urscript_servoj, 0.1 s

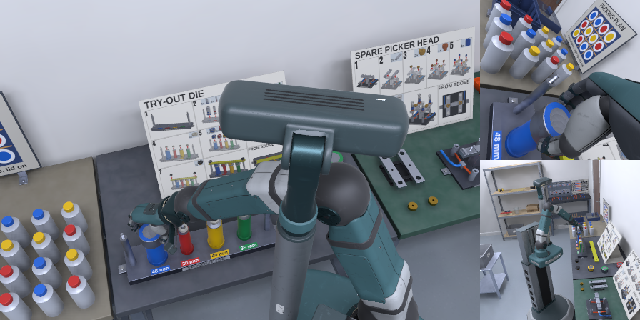R joints -91 20 113 5 -3, 40 566 143, 3 9 -100, -5 99 9, 51, tips 16 13 124, 22 79 125, 4 79 126. Torso joints 625. Base. Camera -392 78 1166, 56 30 -77, 46 -89 -1
servoj([-1.5818, 0.3422, 1.9793, 0.0835, -0.0469])
rq_move(120)
set_thumb([0.016, 0.013, 0.124])
set_index([0.022, 0.079, 0.125])
set_middle([0.004, 0.079, 0.126])
set_torso([0.625])
set_base([0.000, 0.000, 0.0000])

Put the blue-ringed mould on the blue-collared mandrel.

servoj([-1.5833, 0.3447, 1.9824, 0.0778, -0.0454])
rq_move(171)
set_thumb([0.016, 0.023, 0.123])
set_index([0.021, 0.073, 0.124])
set_middle([0.004, 0.076, 0.125])
set_base([0.000, 0.000, 0.0003])
